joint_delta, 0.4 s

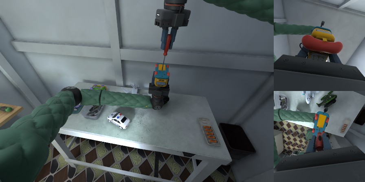R joints 107 33 -77 112 111 -103 -126, 631 -30 541, 2 3 -100, 47 -88 -2, 22. L joints 67 27 -94 105 -114 -98 99, 651 -28 394, -1 0 100, 0 100 0, 57. Torso joints 669. Base. Head 9 39. Camera 150 13 688, 76 13 -64, 16 -99 0

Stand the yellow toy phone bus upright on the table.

R506501491499503506573479 L499500500499500500501490 T501 B500500500
